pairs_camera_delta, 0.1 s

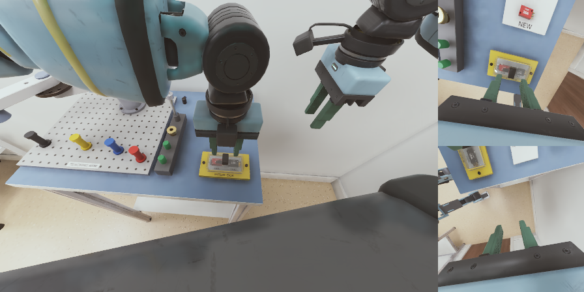R 213 -67 326, 0 57 82, 7 -82 57, 36. L 15 9 338, 0 56 83, 100 5 -3, 39. Base. Head -11 56. Camera 376, 0 -56 -83

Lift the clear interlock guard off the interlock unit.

R: position x=+0 y=+0 z=+0 rotation rx=+0.0 ry=-0.1 rz=-0.1 | L: position x=+0 y=+4 z=+7 rotation rx=+0.0 ry=+0.3 rz=+0.4 grip=-4 | base forward=+0 left=+0 turn_left=+0.0 | head pan=+0.1 tilt=+0.0
